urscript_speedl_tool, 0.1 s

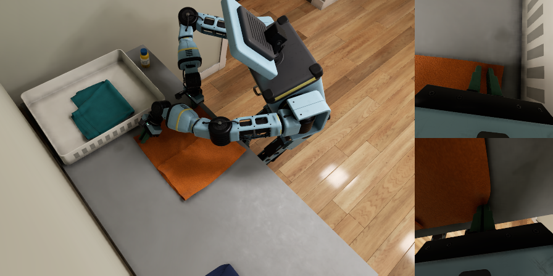R 13 1351 1052, 5 100 5, -65 0 76, 3. L -233 1337 822, -47 83 -30, -54 0 84, 13. Base. Camera 1367, 5 84 53, 100 -6 0

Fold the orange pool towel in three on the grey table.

speedl(in_tool([0.000, 0.000, 0.000, 0.00, 0.00, 0.00]), a=5) # right
rq_move(252) # right
speedl(in_tool([0.013, 0.008, -0.039, 0.00, 0.03, 0.02]), a=5) # left
rq_move(148) # left
set_base([0.000, 0.000, 0.00])
